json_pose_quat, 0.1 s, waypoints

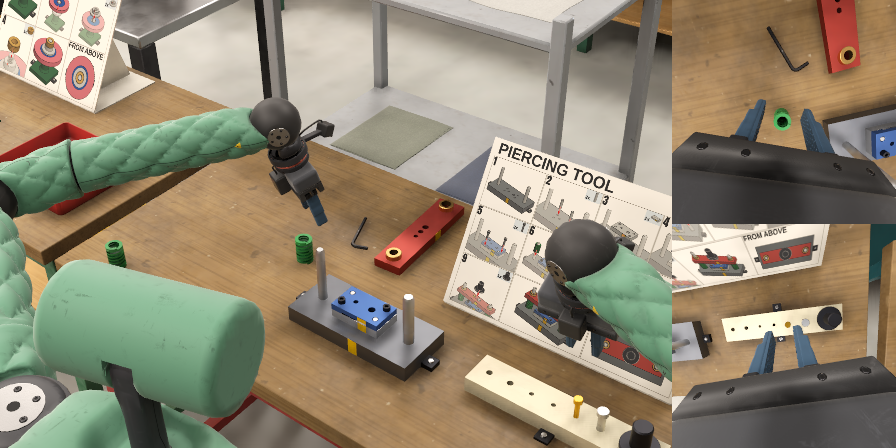R 627 -273 181, 30 -1 -95, -5 -100 0, 26. L 809 301 102, 24 -15 -96, -54 -84 -1, 50. Camera -406 -551 1149, 67 45 -59, 52 -85 -4
{"right": {"position": [0.627, -0.273, 0.181], "rotation": [0.003, 0.988, -0.023, 0.154], "gripper": 0.026}, "left": {"position": [0.809, 0.301, 0.102], "rotation": [0.037, 0.949, -0.280, 0.139], "gripper": 0.050}}

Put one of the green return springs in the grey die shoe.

{"right": {"position": [0.627, -0.274, 0.181], "rotation": [0.001, 0.988, -0.023, 0.151]}, "left": {"position": [0.789, 0.306, 0.103], "rotation": [0.014, 0.982, -0.090, 0.164], "gripper": 0.049}}
